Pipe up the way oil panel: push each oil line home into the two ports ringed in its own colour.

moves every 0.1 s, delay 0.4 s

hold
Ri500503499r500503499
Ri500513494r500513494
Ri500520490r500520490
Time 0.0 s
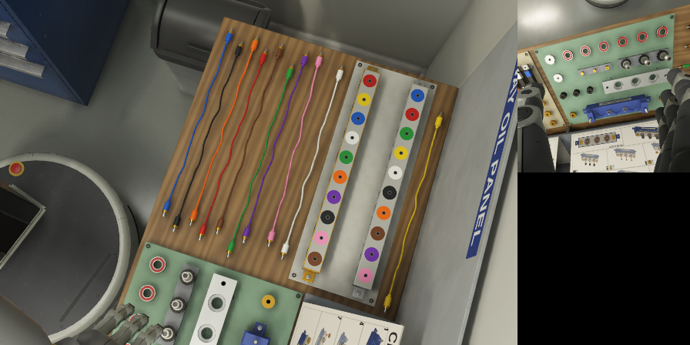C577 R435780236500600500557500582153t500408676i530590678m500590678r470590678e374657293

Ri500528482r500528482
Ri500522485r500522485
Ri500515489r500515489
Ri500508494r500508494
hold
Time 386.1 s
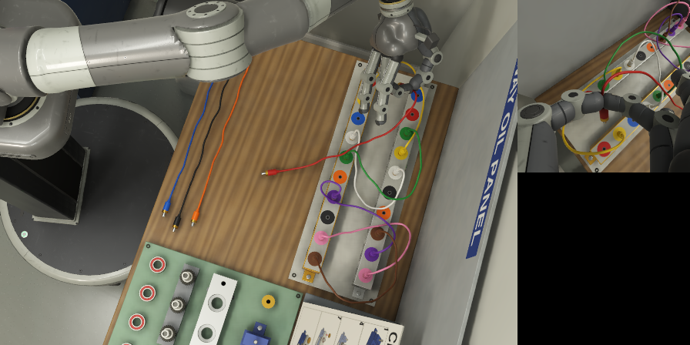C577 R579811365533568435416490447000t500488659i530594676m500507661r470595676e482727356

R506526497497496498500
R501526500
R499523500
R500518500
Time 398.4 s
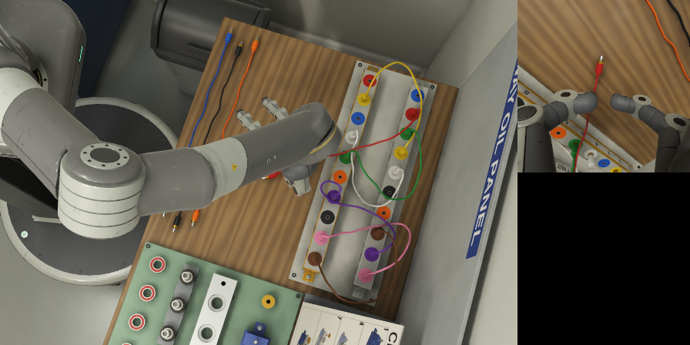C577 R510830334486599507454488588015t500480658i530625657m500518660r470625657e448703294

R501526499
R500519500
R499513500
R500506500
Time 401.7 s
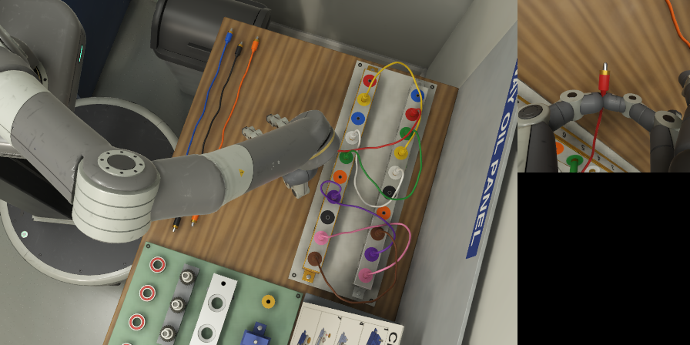C577 R510838334487599507454488588000t500488657i530604672m500507661r470603672e451708294

R504488511502500495500
R507479519503500492500
R511471528505500489500
R513467533507500487500e484481499
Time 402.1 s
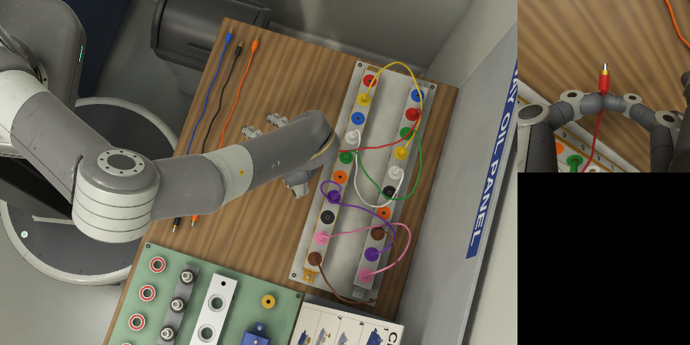C577 R511836335489599508453488588000t500488657i530605671m500507661r470605671e450707293

R513466534507500486500i500501500r500501500e483482498
R513466534507499486500i500502499r500502499
R515467534507499485500i500503498r500503498
R517469535508500485500i500504498r500503498
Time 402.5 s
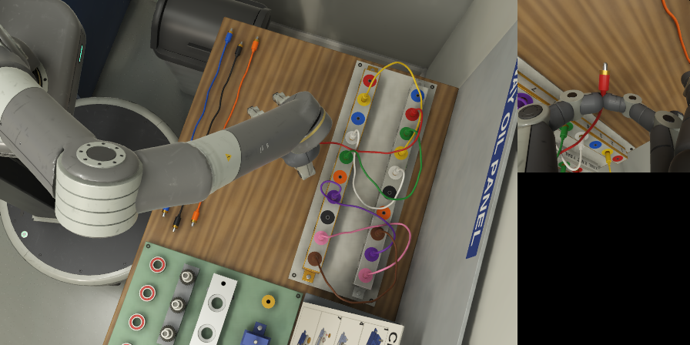C577 R516825346504599514452489587000t500488657i530605671m500507661r470605671e445699294

R520471534508500484500i500504497r500504497
R525476532508499483500i500504497r500504497
R528483531508499483500i500503498r500504498e505489517
R526490524507500486500i500503498r500503498e508489522
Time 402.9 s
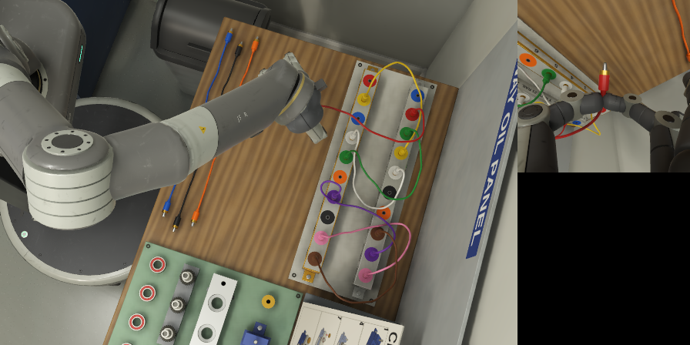C577 R523810362525594524449492586000t500488657i530608669m500507661r470608669e439690297

R517497513505500492500t500503499m500493496r500501500e507490520
R511501505503500495500i500499501r500498501e506493517
R510501502502500495500t500504498i500497502m500492495r500497502e506492519
R509503504502500496500i500493504m500491495r500494504e507490524
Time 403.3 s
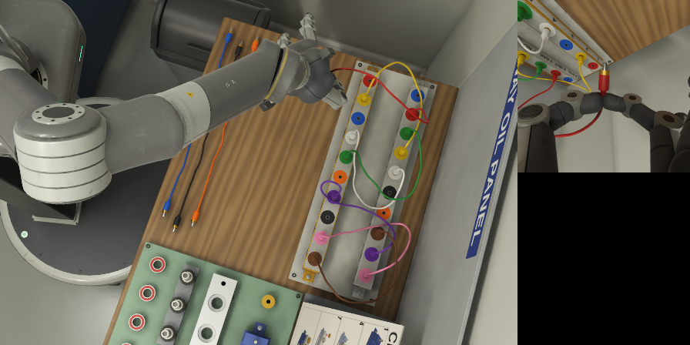C577 R535802375546582534447495585000t500488657i530612666m500507661r470613666e441684305

R507505507501499498500i500492505m500492496r500492505e509485539
R509502505501499497500i500492505m500492495r500492505e508481550
R511498504501500495500t500505498i500492505m500490494r500492504e506486541
R512498503502501495500t500506497i500493504m500489493r500494503e506494526
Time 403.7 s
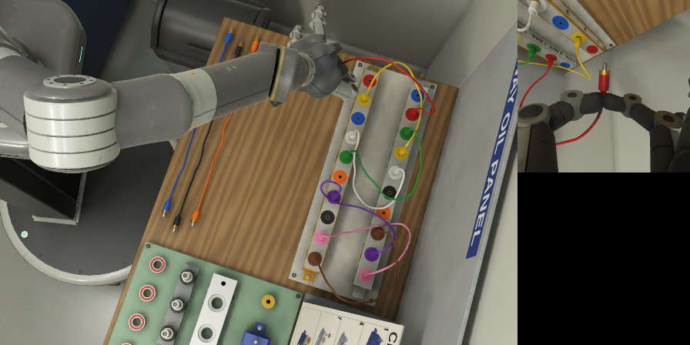C577 R540803378552577537446495584000t500488657i530608669m500507661r470609669e444681313

R518505504503501494500m500488492r500495503e514504524
R529513509504500491500t500504498i500496502m500492495r500494503
R534519511504500489500t500505498m500490494
R532522509504500489500t500506497m500488493r500498501
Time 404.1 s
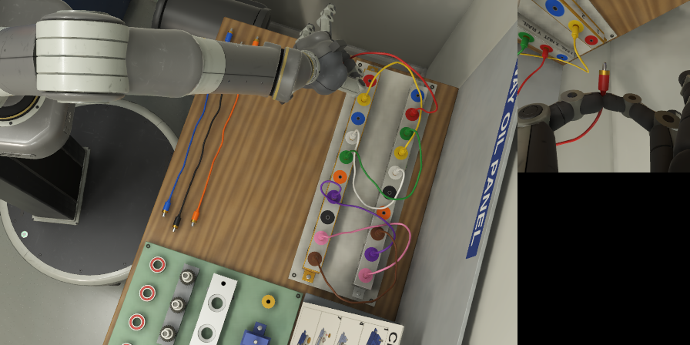C577 R544803380556573539446496584000t500488657i530600674m500507661r470600674e448676330

R525524507504500491500t500507497i500498500m500487492r500499500
R517526505503500493500t500508496m500486491
R511527503502500496500i500498500m500485490
R504526502
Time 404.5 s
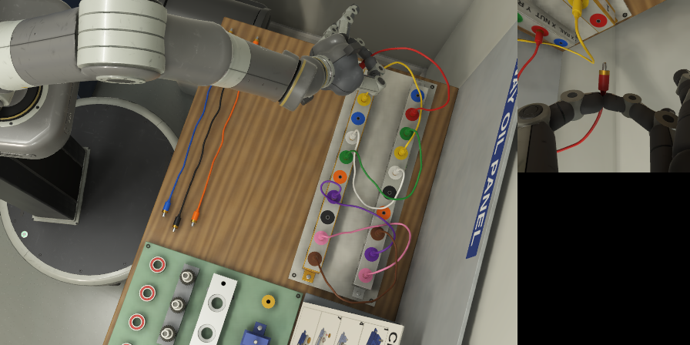C577 R559811384566560544445499584000t500488657i530597676m500507661r470595676e460685338

R500524501t500507496m500486491
R499521500t500506497m500488493r500499500
R499515500t500503498i500499501m500492495r500499501
hold
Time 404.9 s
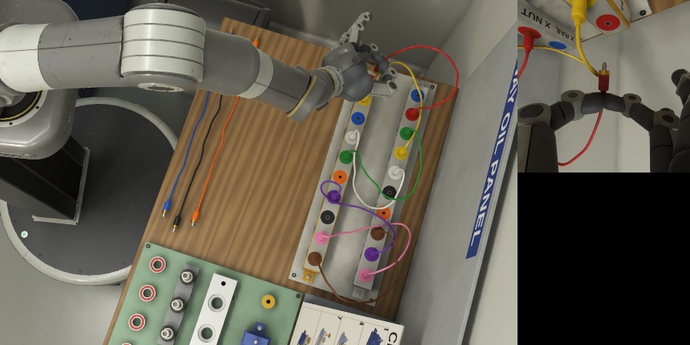C577 R563822385569556546445500583000t500488657i530594676m500507661r470595676e468697339

hold
R500500500i500501500
Rr500500499
hold
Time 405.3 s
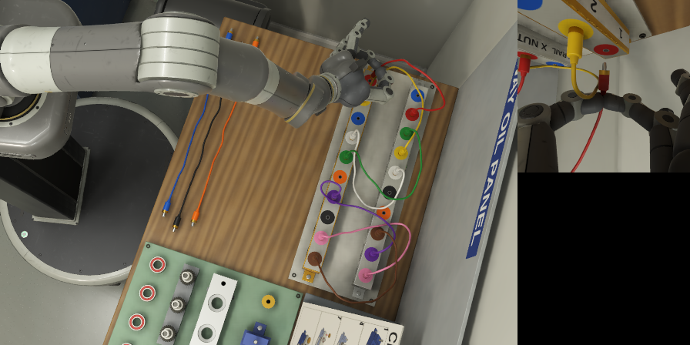C577 R563828385569556546445500584000t500488657i530594677m500507661r470594677e471702339

hold
hold
Rr500501500
hold
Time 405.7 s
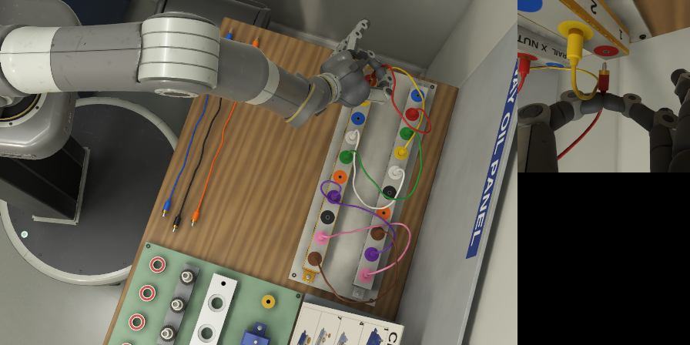C577 R563828386569556546445500584000t500488657i530595676m500507661r470593676e471702339

hold
R499504500
R499508500
R500508500500500499500
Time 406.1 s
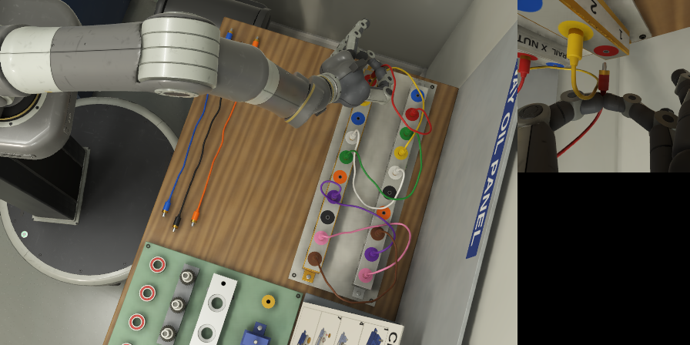C577 R563828386569556546445500584000t500488657i530595676m500507661r470595676e471702339

R501506500
R500505500
R499505500
R498503499t500503499i500502499m500494496r500502499
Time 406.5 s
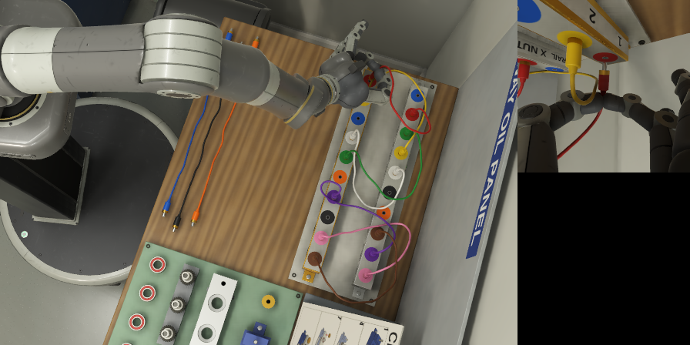C577 R563831385569556546445500584000t500488657i530595676m500507661r470595676e472704340

R496503498i500506497r500507497
R495503497i500509495r500510495
R495504496i500511494r500511494
R495505496i500510494r500509495
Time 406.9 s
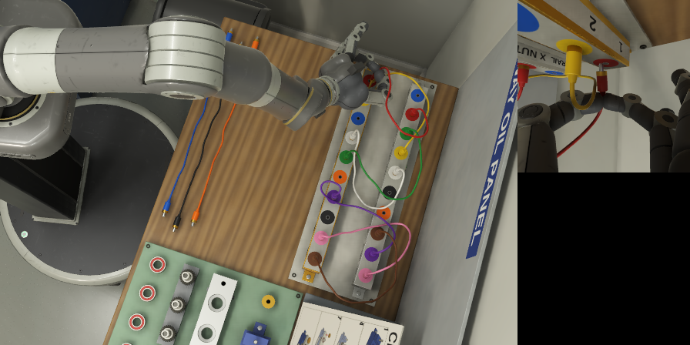C577 R563832386570555546445500584000t500488657i530595676m500507661r470595676e473705340

R495505496i500508495r500507496
Ri500506496r500506496
Ri500504497
Ri500503498r500503498
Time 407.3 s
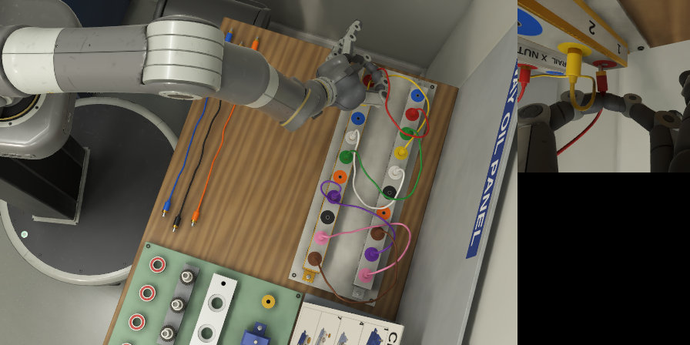C577 R561832385570555546445500584000t500488657i530607670m500508661r470607670e473705339

hold
hold
hold
hold
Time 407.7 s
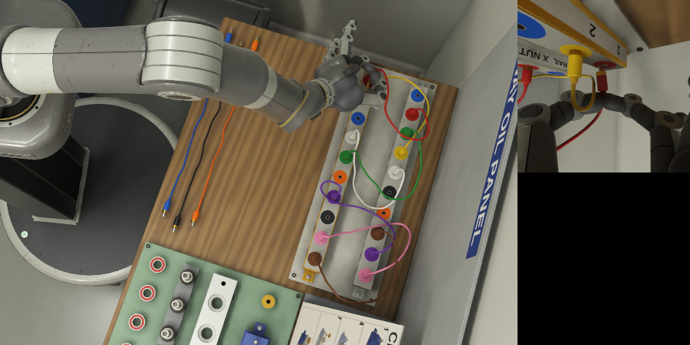C577 R561831384570555546445500584000t500488657i530613666m500508661r470613666e472704339

R498499499
R499493499
R504491502i500501500r500501499
R508492505i500500501r500500499
R506496505i500497502r500498502
Ri500497502m500493496r500495504
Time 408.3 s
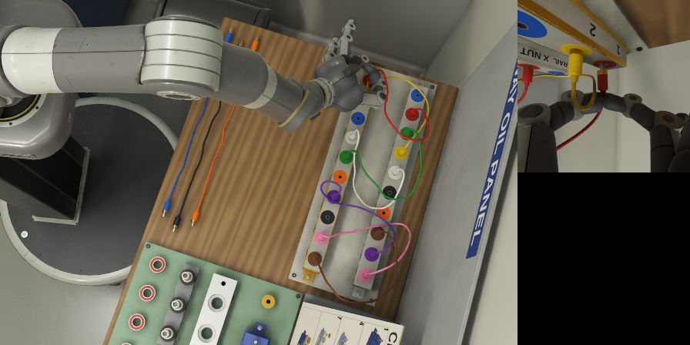C577 R561830384569556545445500584000t500488657i530613666m500508661r470613666e472703339

Rm500492496r500493504
Rt500504498i500493504r500493505
Ri500492505r500493504
Ri500492505m500492495r500492505
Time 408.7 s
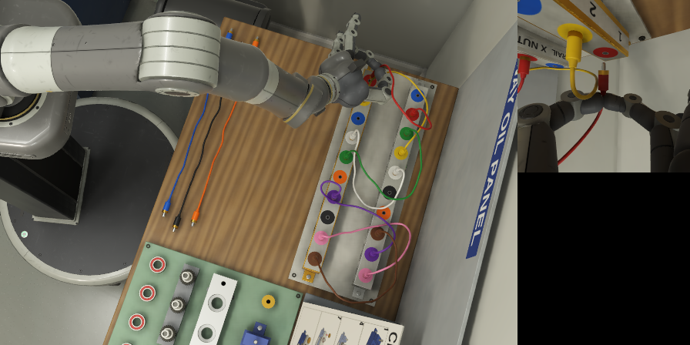C577 R563828386569556546445500584000t500488657i530611668m500508661r470612667e471702340

Ri500492504r500495502
R502500500r500496502
R507499501r500497501
R509500502i500495502r500496502
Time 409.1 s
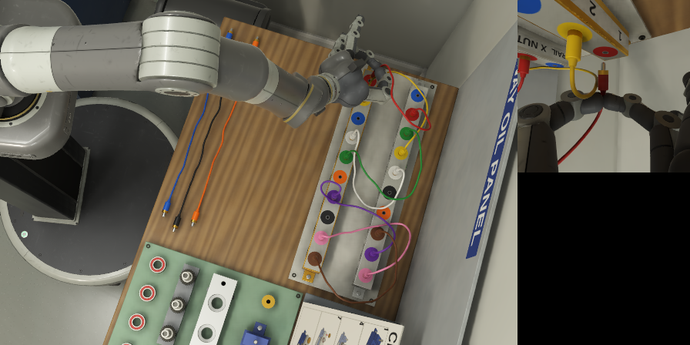C577 R563828386570556546445500584000t500488657i530604672m500507661r470603673e471702340

R508501501r500496502
R505503500r500497501
R502505500r500498501
R500507500
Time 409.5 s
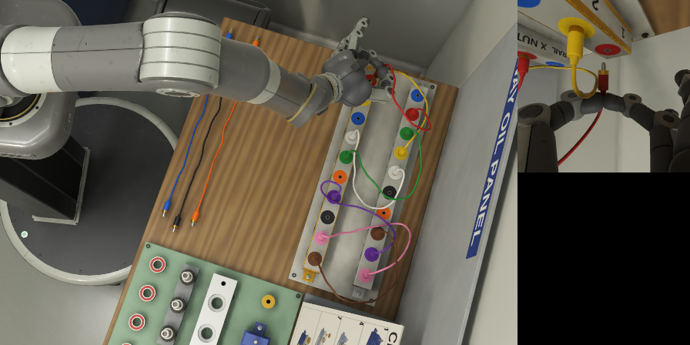C577 R566828386569556546445500584000t500488657i530597675m500507661r470597675e472703340

R500505500
R498503500
R494501499
R492501499
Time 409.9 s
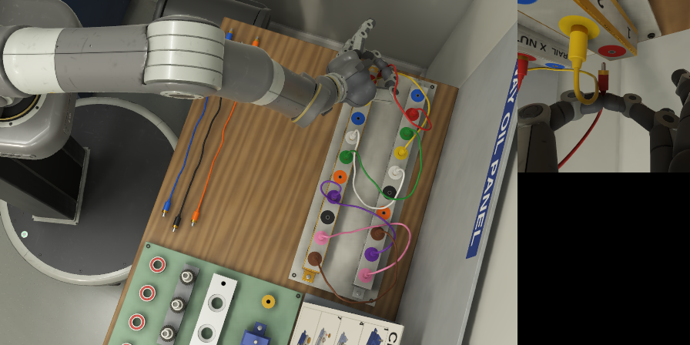C577 R567830386569556546445500584000t500488657i530595676m500507661r470595676e473706340

R492500500
R494500500
R497502500t500503499i500503499m500493496r500503498
R499503500
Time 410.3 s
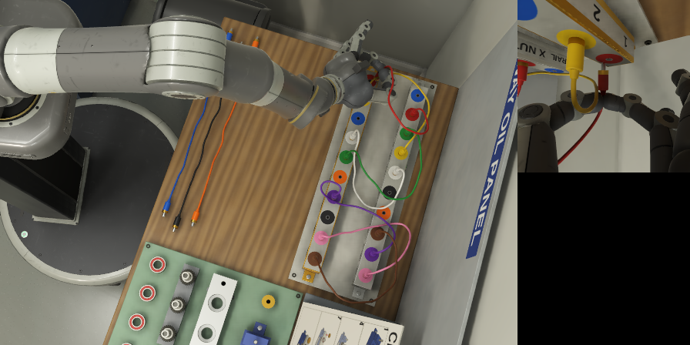C577 R564831386570556546445500584000t500488657i530595676m500507661r470595676e473705340

R500503500t500504498i500502499m500492495r500502499
R498503499t500503499i500503498m500494496r500504498
R496503497i500506497r500506497
R495503495i500508496r500508496
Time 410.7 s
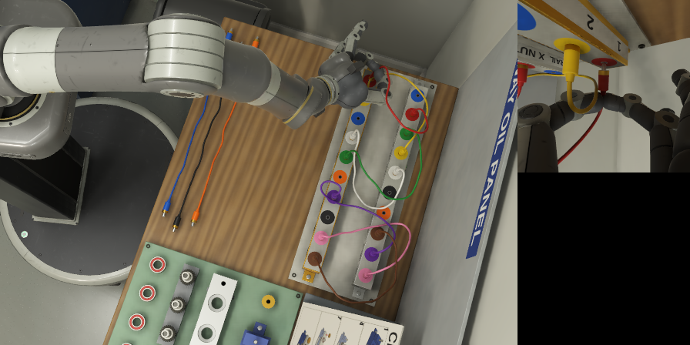C577 R563832386570555546445500584000t500488657i530597675m500507661r470597675e473705340

R494504495i500508496r500508496
R495504496i500507496r500507496
Ri500506496r500506496
Ri500505497m500493496r500505497
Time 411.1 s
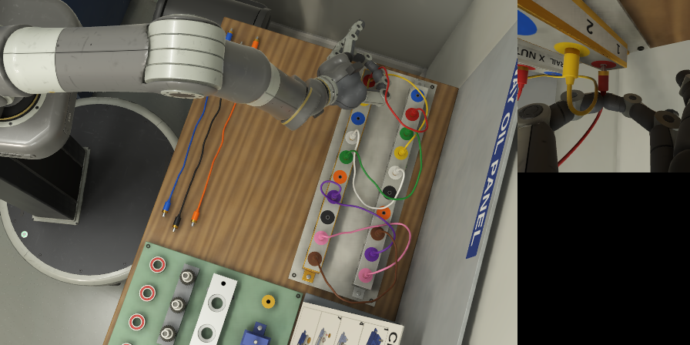C577 R562832385570555546445500584000t500488657i530604672m500508661r470604672e473705340

Rt500504498i500503498m500492495r500503498
Ri500501500m500491495r500500499
R499505499i500498501m500490495r500497501
R498509498t500505497i500496502m500490494r500497502
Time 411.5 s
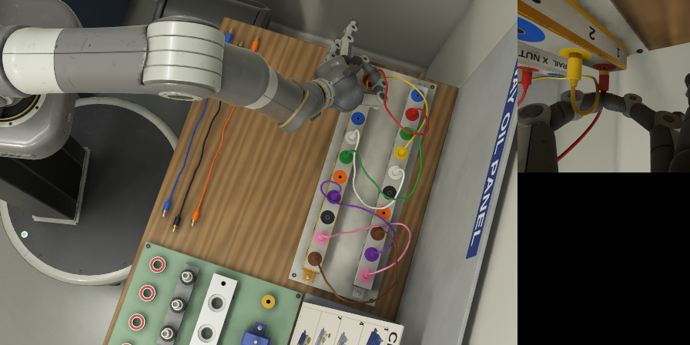C577 R561832384570555546445500584000t500488657i530611667m500508661r470611667e473705339

R497512497i500497501m500489494r500497502
R496514497t500506497i500496502m500488493r500496503
R497512498i500496503r500495503
Rt500507497i500495503m500487493r500495503
Ri500495503m500486492r500495503
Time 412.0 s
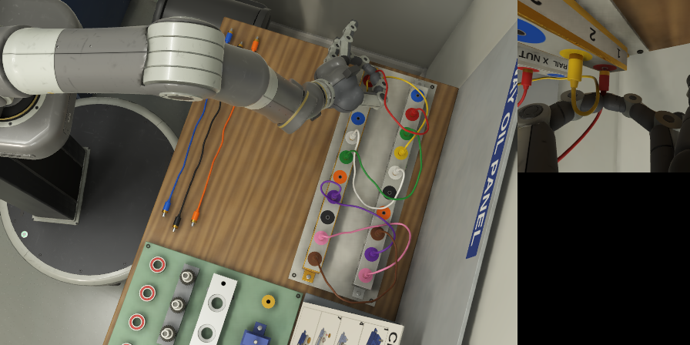C577 R561833384570555546445500584000t500488657i530608669m500508661r470609669e473706339

Rt500508496i500495503r500496502
Ri500495502m500485491r500495502
R497511498i500495502m500484491r500495502
R498507498
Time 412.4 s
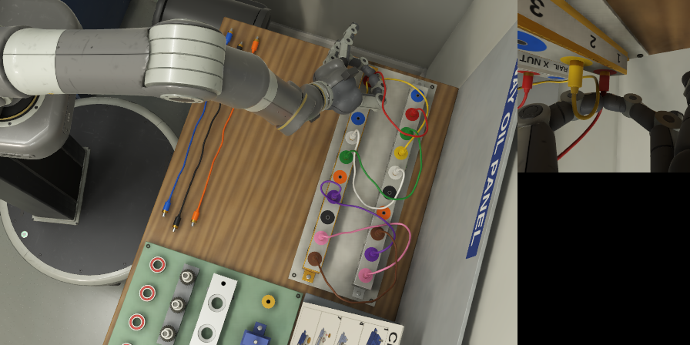C577 R561834384570555546445501584000t500488657i530604672m500508660r470604672e473706339

R498503499i500498501r500498501
R498502499t500505497i500506497m500490493r500506497
Rt500498499i500515491m500502497r500515492
Rt500493501i500524485m500510499r500522487
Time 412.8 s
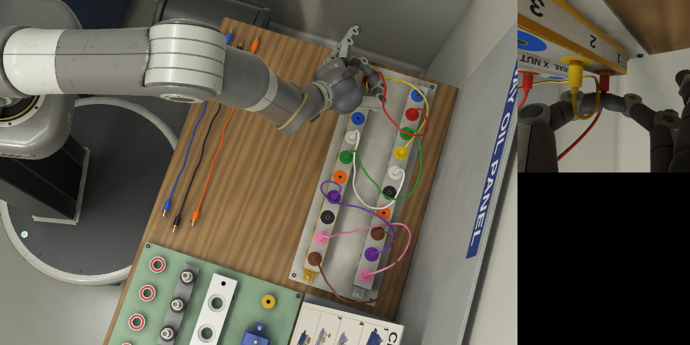C577 R561834384570555546445501584000t500488657i530598675m500507660r470598674e473706339

Rt500492501i500518488m500511499r500517489
R500502499t500492501i500512492m500510500r500514489
Rt500496501i500507494m500504501r500508493
Rt500499500
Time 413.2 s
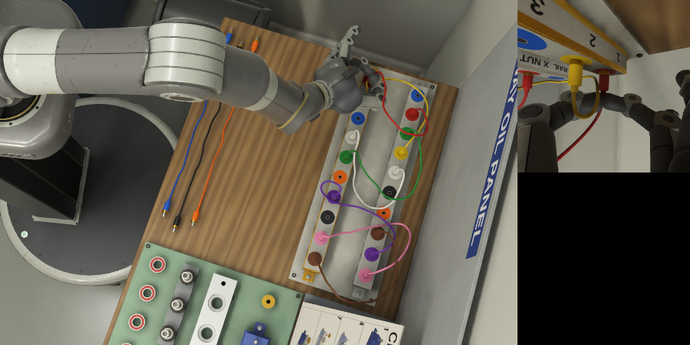C577 R561834384570555546445500584000t500487657i530606670m500509660r470606670e473706339

hold
R500499500m500499500
R499498500i500503497
R497494497499500500500i500503497
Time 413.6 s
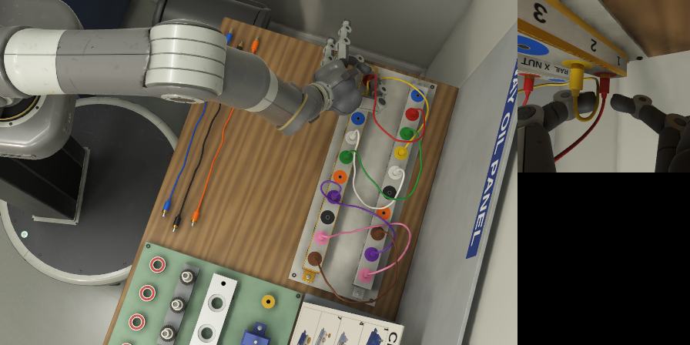C577 R560834384570556546445500584016t500480658i530622659m500519660r470624658e473706339

R495488492497500501500i500503497
R495482487492500502500i500503497
R496478483487500502500i500503497
R497474482485500502500i500506494
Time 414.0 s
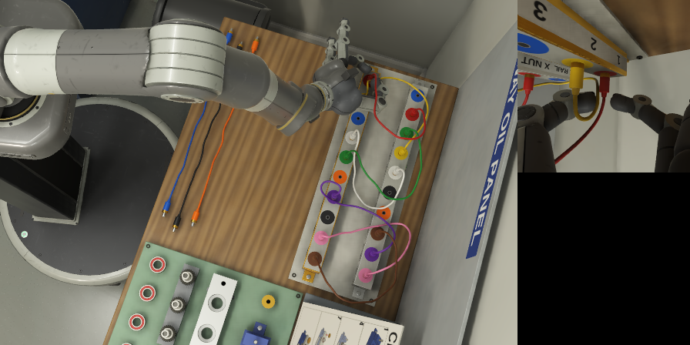C577 R560833383570556545445501584015t500480658i530619662m500518660r470624657e472705339

R497472481484501503500
R497470482484501503500
R497468483484500503500
R497466484485500503500
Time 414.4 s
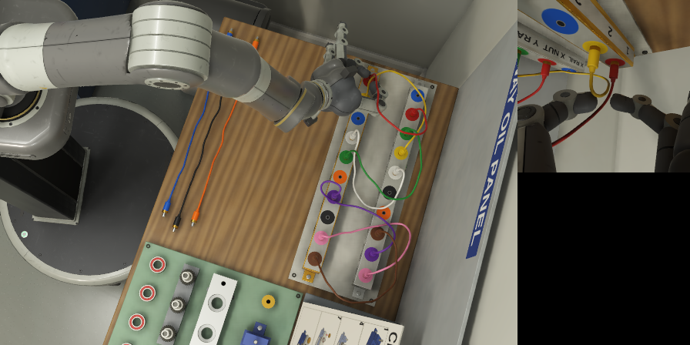C577 R558825377568563537445511583015t500480658i530617663m500518660r470624657e466692344

R497466483486501503500
R498474487490501502500
R499483492494500501500
R500492495497500501500
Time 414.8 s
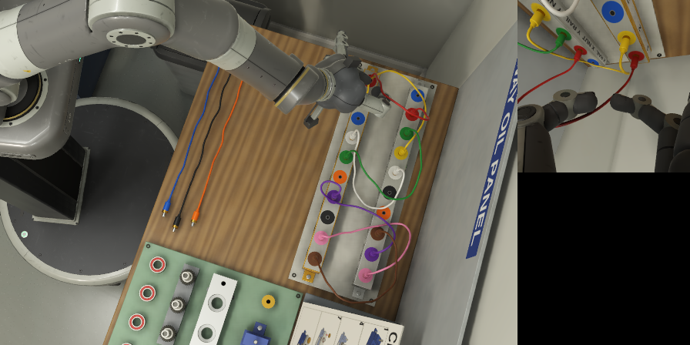C577 R556810368565574519444530577015t500480658i530619662m500518660r470624657e455678352

hold
hold
hold
hold
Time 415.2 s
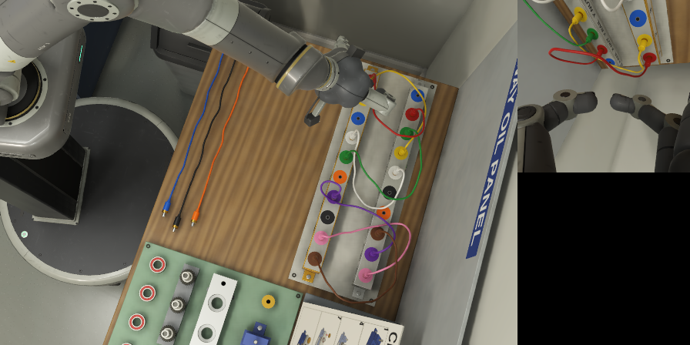C577 R555802363564576511444536574015t500480658i530619662m500518660r470624657e449672354

hold
hold
hold
hold
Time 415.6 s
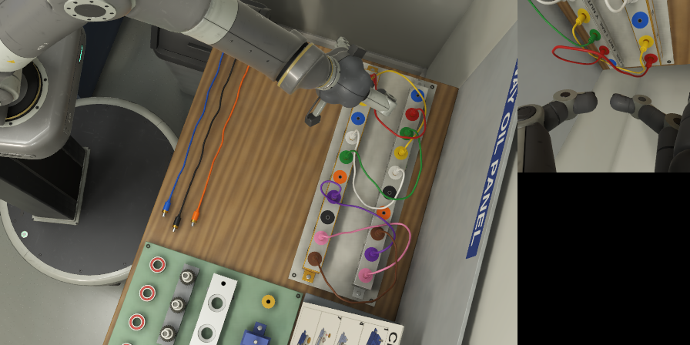C577 R555802363563577510444537574015t500480658i530619662m500518660r470624657e449672354

R492500495499498503500
R483500490498496506500
R480500487498496507500
R480500488498496508500
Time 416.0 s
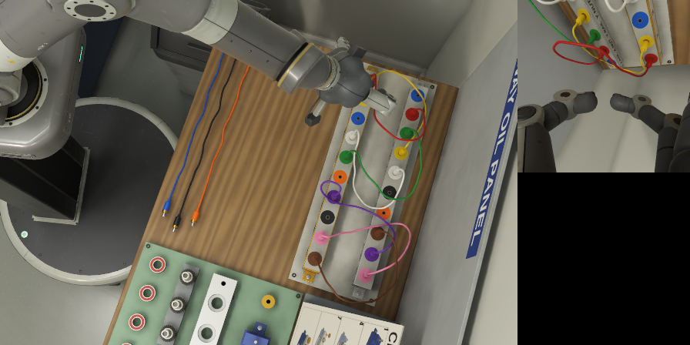C577 R555802363563577510444537574015t500480658i530619662m500518660r470624657e449672354

R481500489498496508500
R480501488498495508500e490502463
R474502485497494510500e488503464
R469503482497494511500
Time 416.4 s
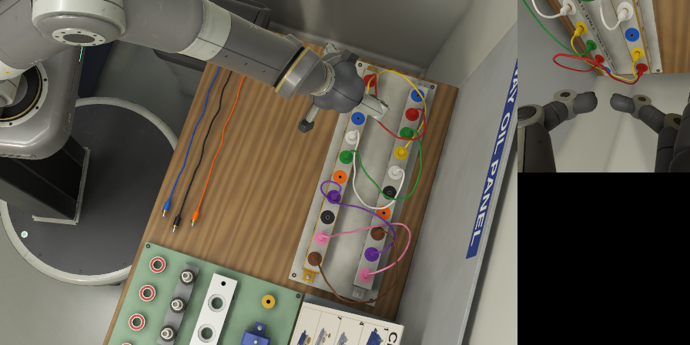C577 R548802359556582511437534570015t500480658i530619662m500518660r470624657e445671338

R464505479497494512500
R460508478497493513500
R459512477497493513500
R460514477497494512500
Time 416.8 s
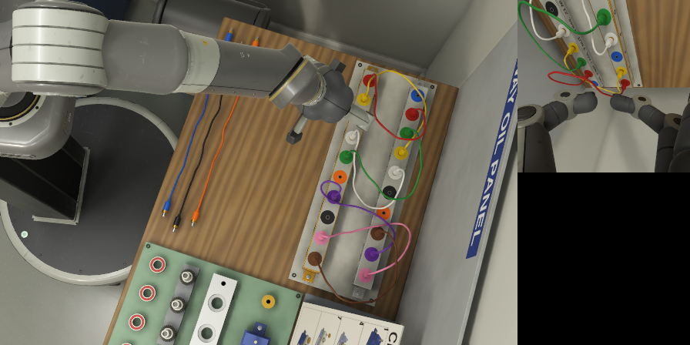C577 R535803352541590511426526562015t500480658i530619662m500518660r470624657e439672322

R460516477497494511500
R460517477496494510500
R460518477497495510500
R460518477497495510500
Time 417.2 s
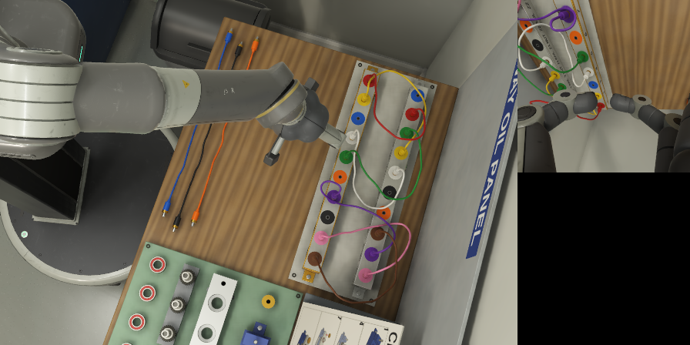C577 R517807342523597510417515553015t500480658i530619662m500518660r470624657e432673312

R460517478497495510500
R461517479497495510500
R461517478496495510500
R460517477496494510500
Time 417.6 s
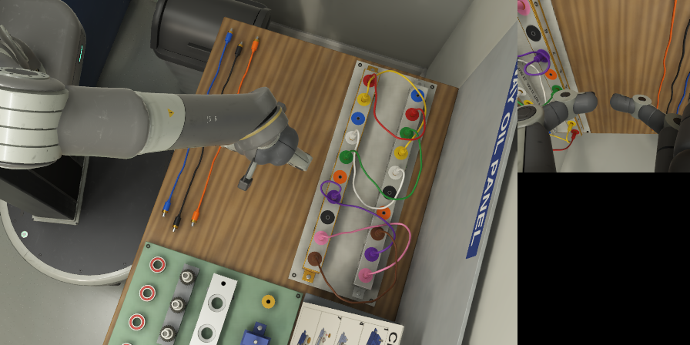C577 R499815332508599507411504545015t500480658i530619662m500518660r470624657e429674307

R462516478497495510500
R463516479497496509500
R470513483497496507500
R479509489498497506500
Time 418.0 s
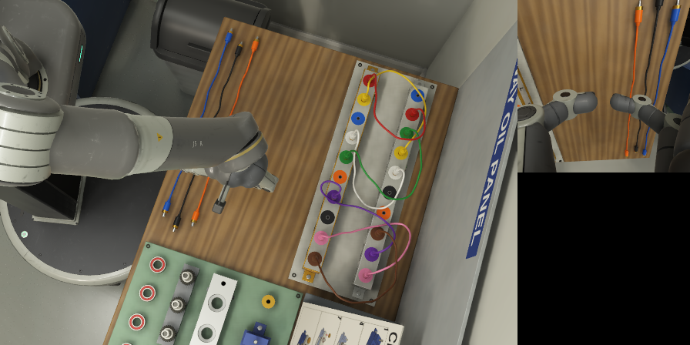C577 R481822322493600502407493537015t500480658i530619662m500518660r470624657e427675304

R489504494
R496502497
hold
hold
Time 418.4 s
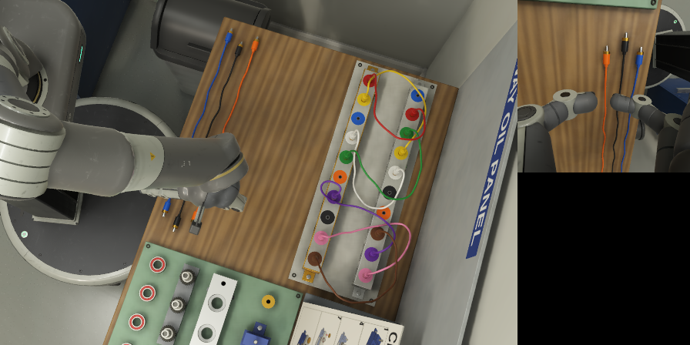C577 R468828315483599498407485532015t500480658i530619662m500518660r470624657e427677301

R501501501
R500509501500499500500
R499519501e512514493
R500528501e518521491
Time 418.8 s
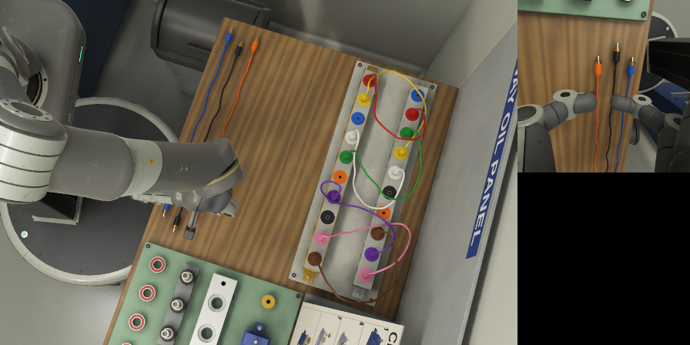C577 R466829314481598498407483532015t500480658i530619662m500518660r470624657e427678301

R500533502e523524493
R499531502499499500500e521522495
R499526501e517519497
R499519501e513514499
